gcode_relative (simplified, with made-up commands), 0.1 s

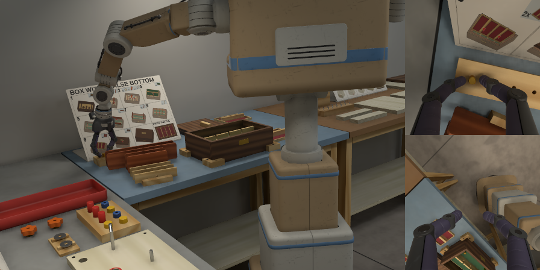R 291 -236 1073, 0 0 -100, -99 16 0, 34, tips 0 -25 146, 0 25 147. L 331 673 863, 15 14 -98, 71 -70 0, 21, tips 0 19 146, 0 -19 147. Base. Camera -1376 326 1381, 96 -2 -27, -4 -100 -7

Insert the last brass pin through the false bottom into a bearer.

T1 G91 G1 X0.0 Y0.0 Z0.0 A0.0 B0.0 C0.0 S34.2
T2 G91 G1 X-0.3 Y0.9 Z-0.5 A0.0 B0.0 C0.0 S22.0
